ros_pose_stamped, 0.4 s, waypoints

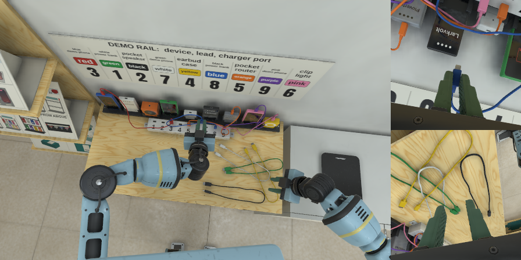R 461 -270 129, 8 42 -90, -98 18 0, 30. L 659 32 195, 90 1 -43, -3 100 -6, 11. Base. Camera 339 19 1123, 30 3 -95, 11 -99 0
right_pose: {position: {x: 0.4609, y: -0.2702, z: 0.1292}, orientation: {x: -0.623, y: 0.751, z: 0.141, w: 0.167}}
right_gripper: {position: 0.0303}
left_pose: {position: {x: 0.6591, y: 0.0317, z: 0.1947}, orientation: {x: -0.030, y: 0.845, z: -0.016, w: 0.533}}
left_gripper: {position: 0.0113}
base: {forward: 0.0000, left: 0.0000, turn_left: 0.000}

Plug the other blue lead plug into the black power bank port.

right_pose: {position: {x: 0.4603, y: -0.2700, z: 0.1292}, orientation: {x: -0.623, y: 0.751, z: 0.141, w: 0.167}}
left_pose: {position: {x: 0.6835, y: -0.0058, z: 0.1907}, orientation: {x: 0.002, y: 0.844, z: -0.004, w: 0.536}}
left_gripper: {position: 0.0001}
base: {forward: 0.0000, left: -0.0003, turn_left: 0.000}
